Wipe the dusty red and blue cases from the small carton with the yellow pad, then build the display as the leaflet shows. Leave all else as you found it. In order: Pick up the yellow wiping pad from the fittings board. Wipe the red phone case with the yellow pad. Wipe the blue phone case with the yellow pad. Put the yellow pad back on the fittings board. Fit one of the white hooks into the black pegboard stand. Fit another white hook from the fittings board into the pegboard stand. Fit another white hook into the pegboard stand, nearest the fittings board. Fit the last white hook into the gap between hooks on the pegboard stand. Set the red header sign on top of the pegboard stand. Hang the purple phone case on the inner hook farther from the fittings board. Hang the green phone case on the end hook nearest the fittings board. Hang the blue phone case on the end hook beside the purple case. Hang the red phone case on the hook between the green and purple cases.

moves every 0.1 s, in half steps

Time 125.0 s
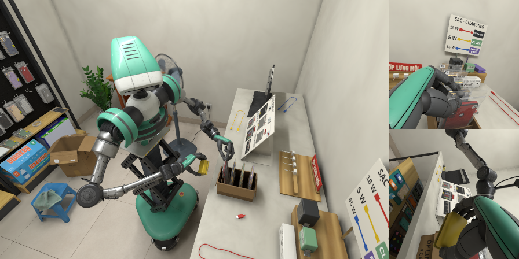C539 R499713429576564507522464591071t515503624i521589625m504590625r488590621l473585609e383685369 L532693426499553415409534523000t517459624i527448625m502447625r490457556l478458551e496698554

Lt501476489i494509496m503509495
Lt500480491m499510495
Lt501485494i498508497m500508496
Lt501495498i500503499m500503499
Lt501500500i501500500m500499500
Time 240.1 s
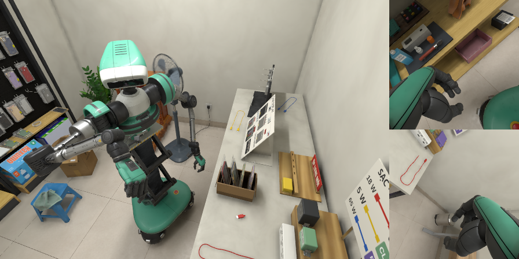C539 R442654347480589459588498453019t515523624i515571626m506543574r490540566l479539559e351638378 L491818510468595497416473547017t515469624i524438625m506438625r490460566l479461560e480697572

B497498482
B498499490
hold
hold
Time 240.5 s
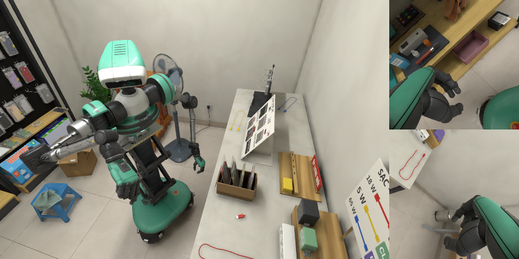C539 R436654346478589460586498450019t515523624i515571626m506543574r490540566l479539559e346638381 L491818507467595498418473550017t515469624i524438625m506438625r490460566l479461560e482697570

hold
E508499
E529497
E560494
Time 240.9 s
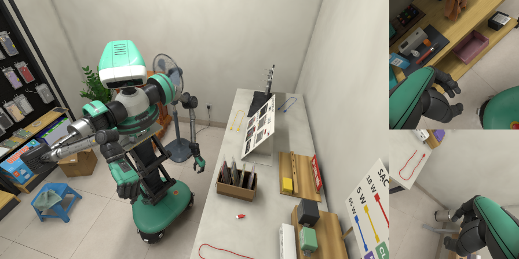C539 R436654346478589460586498450019t515523624i515571626m506543574r490540566l479539559e346638381 L491818507467595498418473550017t515469624i524438625m506438625r490460566l479461560e482697570

E594490
E623487
E644484
E654483
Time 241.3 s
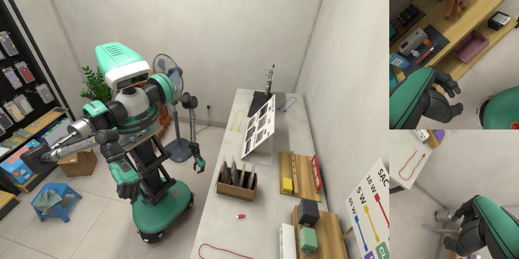C539 R436654346478589460586498450019t515523624i515571626m506543574r490540566l479539559e346638381 L491818507467595498418473550017t515469624i524438625m506438625r490460566l479461560e482697570

E653483
E641485
E618487
E586491
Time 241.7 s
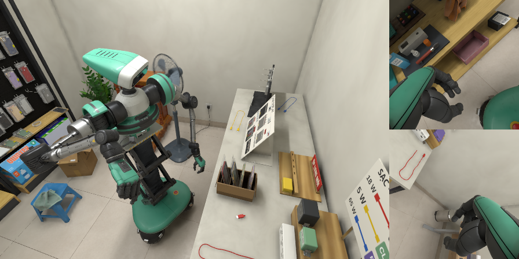C539 R436654346478589460586498450019t515523624i515571626m506543574r490540566l479539559e346638381 L491818507467595498418473550017t515469624i524438625m506438625r490460566l479461560e482697570

E551494
hold
hold
hold
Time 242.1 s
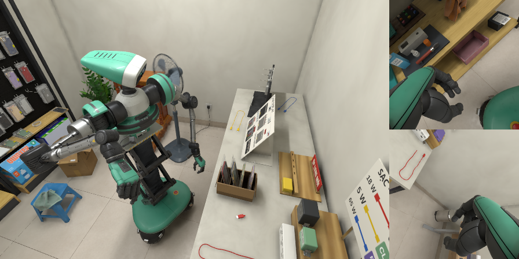C539 R436654346478589460586498450019t515523624i515571626m506543574r490540566l479539559e346638381 L491818507467595498418473550017t515469624i524438625m506438625r490460566l479461560e482697570

hold
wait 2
L498468468500502496500
L496436436500504494500
L495422418500504494500
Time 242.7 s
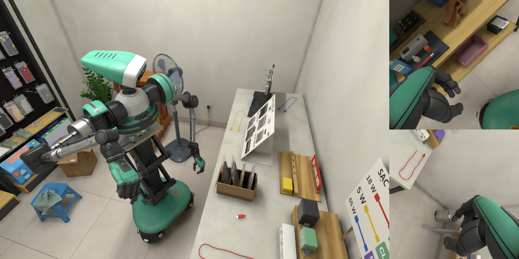C539 R436654347478589460586498450019t515523624i515571626m506543574r490540566l479539559e346638381 L491814503469595498418474550017t515469624i524438625m506438625r490460566l479461560e483695570

L493424420500504494500
L493422420500506492500
L493422422500506492500
L495424422500504492500e519500477
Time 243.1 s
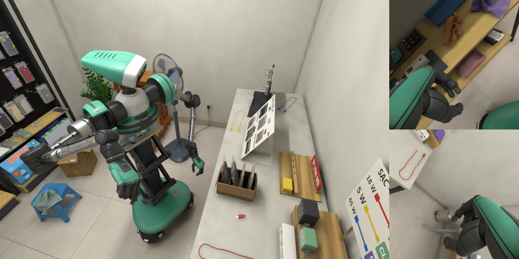C539 R436654346478589460586498450019t515523624i515571626m506543574r490540566l479539559e346638381 L489795484475597499418480554017t515469624i524438625m506438625r490460566l479461560e487694568

L493424420500504494500
L495422420500506494500
L496420424500506494500
L500418430500504492500
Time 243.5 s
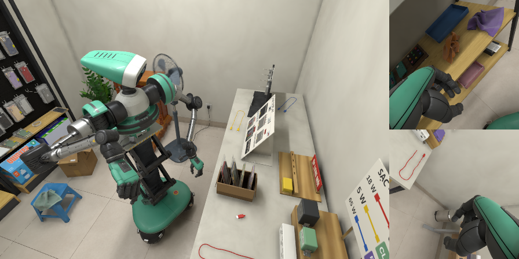C539 R436654346478589460586498450019t515523624i515571626m506543574r490540566l479539559e346638381 L488781470479598499419483556017t515469624i524438625m506438625r490460566l479461560e490695562

L504414434500504492500
L508410439500504494500e522500461
L511406445500504494500e526494460
L515404451500506492500
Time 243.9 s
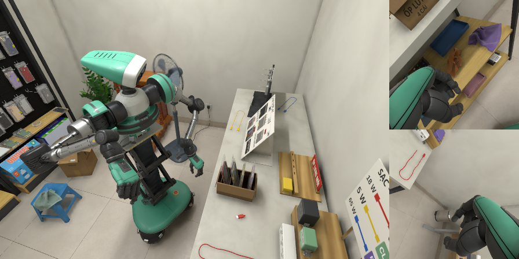C539 R436654346478589460586498450019t515523624i515571626m506543574r490540566l479539559e346638381 L490760455485599500420488559017t515469624i524438625m506438625r490460566l479461560e494696554

L520402459500506492500
L526400468500504494500
L529398476500504494500
L531398486502504494500
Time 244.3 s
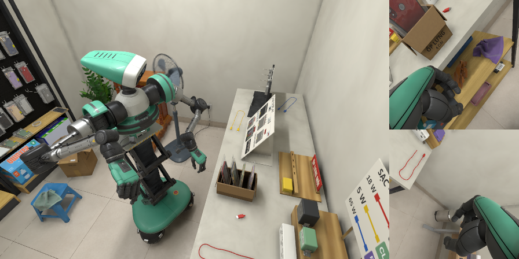C539 R436654346478589460586498450019t515523624i515571626m506543574r490540566l479539559e346638381 L494742449490599500422492562017t515469624i524438625m506438625r490460566l479461560e499693548

L536398494502504494500e529466488
L540398502500502494500e530460496
L545400509500502494500
L547404517500502494500
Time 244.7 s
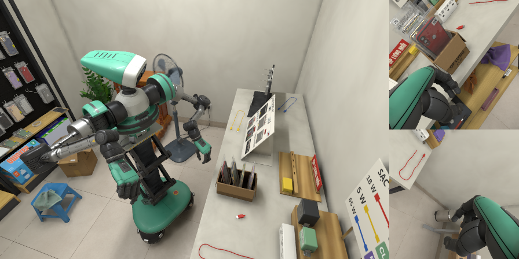C539 R436654346478589460586498450019t515523624i515571626m506543574r490540566l479539559e346638381 L503718448495600500423496563017t515469624i524438625m506438625r490460566l479461560e504685547

L549406523t500502500i500497500m500497500
L550410531500502496500t500504500i500496500m500496500
L552414539
L555418547502500496500m500498500
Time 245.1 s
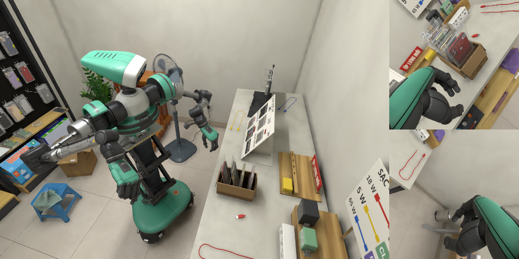C539 R436654346478589460586498450019t515523624i515571626m506543574r490540566l479539559e346638381 L513699455498600500424499564023t515472624i524434625m506434625r490460566l479461560e508676552

L557422553
L558428559500498498500
L558432563
L558438569500498500500e484438565
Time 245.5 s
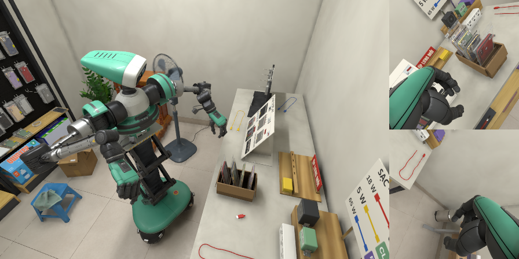C539 R436654346478589460586498450019t515523624i515571626m506543574r490540566l479539559e346638381 L526683467500600500423500564024t515473624i524434625m506433625r490460566l479461560e508665563

L558440573500496500500e478434563
L558442573
L558444573500496500500
L559446575
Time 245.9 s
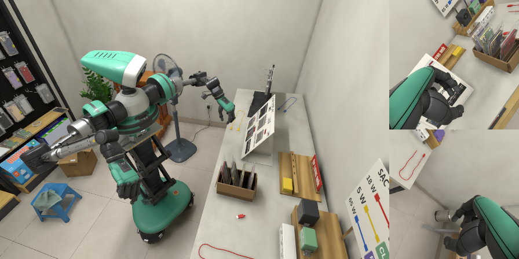C539 R436654346478589460586498450019t515523624i515571626m506543574r490540566l479539559e346638381 L536673480500600500422500562024t515473624i524434625m506433625r490460566l479461560e502652576

L559446575502498500500
L559446575502496500500
L554448569
L533468544
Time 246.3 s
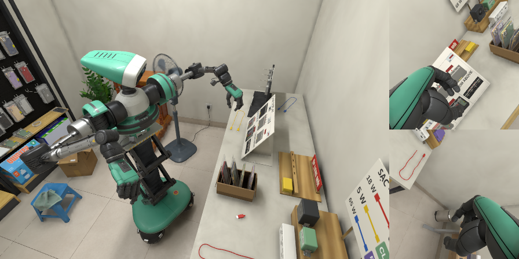C539 R436654346478589460586498450019t515523624i515571626m506543574r490540566l479539559e346638381 L550660497500600500420500560024t515473624i524434625m506433625r490460566l479461560e495641583

L513488517
hold
hold
hold
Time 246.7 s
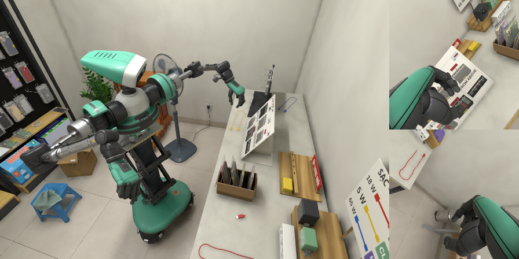C539 R436654346478589460586498450019t515523624i515571626m506543574r490540566l479539559e346638381 L552659499500600500420500560024t515473624i524434625m506433625r490460566l479461560e495640584

hold
B500501497
B501503490
B503506479
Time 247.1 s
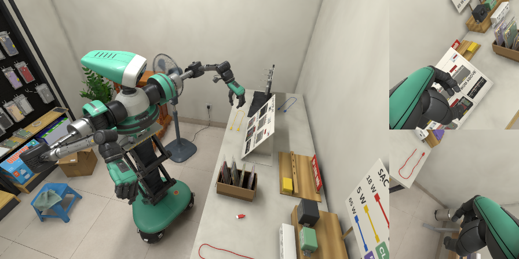C539 R434654346478589460585498448019t515523624i515571626m506543574r490540566l479539559e345638382 L552658497500600500421500561024t515473624i524434625m506433625r490460566l479461560e496640583

B505510468
B507514458
B508516448
B510518440
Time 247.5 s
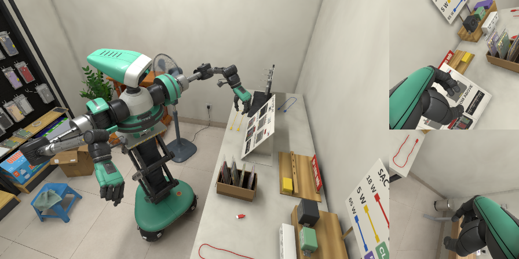C539 R420654346472589463578498437019t515523624i515571626m506543574r490540566l479539559e337638391 L558659479500600500430500571024t515473624i524434625m506433625r490460566l479461560e511640574

B511521432
B512523427
B513524422
B513524419
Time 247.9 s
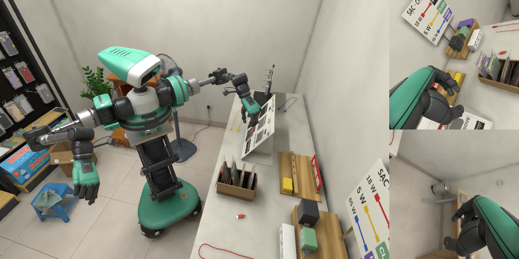C539 R401654348466589469565498424019t515523624i515571626m506543574r490540566l479539559e327638410 L561659454500600500444500583024t515473624i524434625m506433625r490460566l479461560e535640552

B513525417
B513525418
B514525420
B513523423
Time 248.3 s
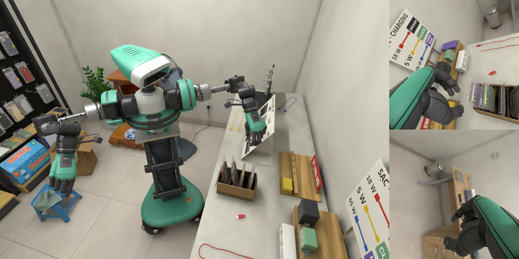C539 R378653356460589478545498411019t515523624i515571626m506543574r490540566l479539559e321638434 L558659421500600500466500594024t515473624i524434625m506433625r490460566l479461560e557640523

B512522428
B510520435
B509518442
B508515451
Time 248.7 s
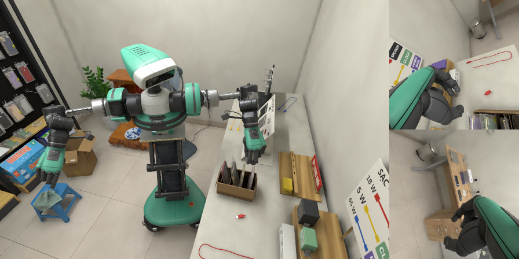C539 R359654367456589487525498403019t515523624i515571626m506543574r490540566l479539559e320638454 L549659392500600501487499599024t515473624i524434625m506433625r490460566l479461560e568640495

B506512461
B504509471
B503506482
hold
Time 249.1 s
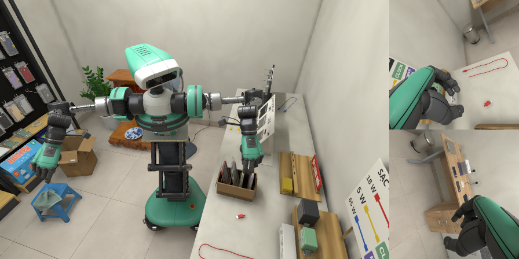C539 R353654372455589491517498402019t515523624i515571626m506543574r490540566l479539559e320638463 L544659383500600501494499600024t515473624i524434625m506433625r490460566l479461560e572640481

hold
hold
hold
hold
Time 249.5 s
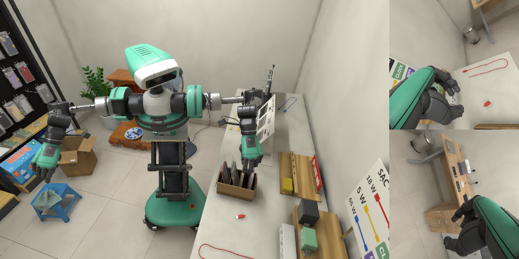C539 R353654372455589490517498402019t515523624i515571626m506543574r490540566l479539559e321638463 L544659383500600500494500600024t515473624i524434625m506433625r490460566l479461560e572640481

hold
L536518515500490500500
L574534531500478500500
L593540542500472500500
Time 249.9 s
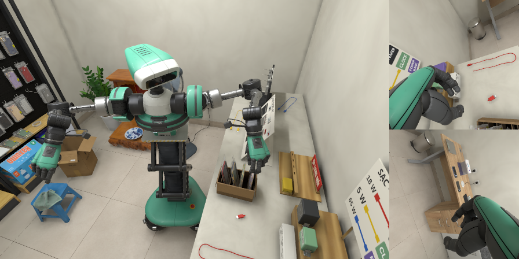C539 R353654372455589491518498402019t515523624i515571626m506543574r490540566l479539559e321638463 L552662386500600501486499599024t515473624i524434625m506433625r490460566l479461560e571631490

L592542544498470499500
L592544541498470499500
L591544538500472500500
L592542537500472500500
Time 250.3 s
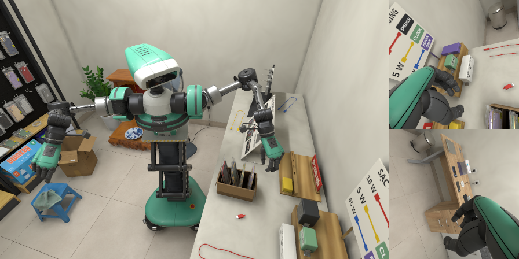C539 R353654372455589491517498402019t515523624i515571626m506543574r490540566l479539559e321638463 L573673395499600500464500593025t515473624i524434625m506433625r490460566l479461560e567623502

L591542539501472498500
L591542539501472498500
L588544539501472498500
L590544537500472497500
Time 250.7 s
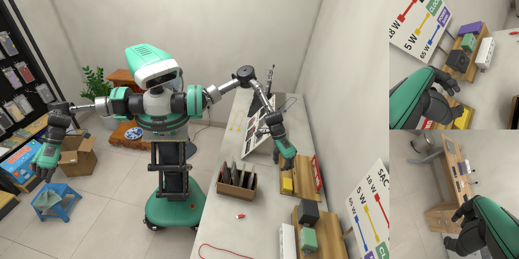C539 R353654372455589490517498402019t515523624i515571626m506543574r490540566l479539559e321638463 L590681402499600500448499585025t515473624i524434625m506433625r490460566l479461560e565620506

L591542539500472497500
L591542539500472500500
L590542540500472500500
L588544539501472498500
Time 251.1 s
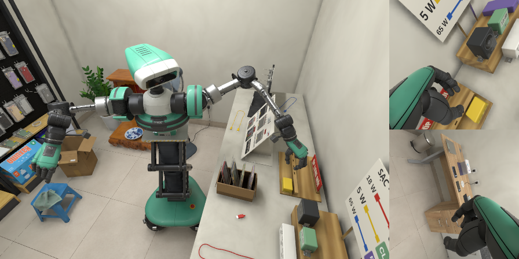C539 R353654372455589490517498402019t515523624i515571626m506543574r490540566l479539559e321638463 L609690410499600500431499573025t515473624i524434625m506433625r490460566l479461560e565621505

L590544537500472497500
L590542537500472497500
L591542539500472500500
L591542539500472500500
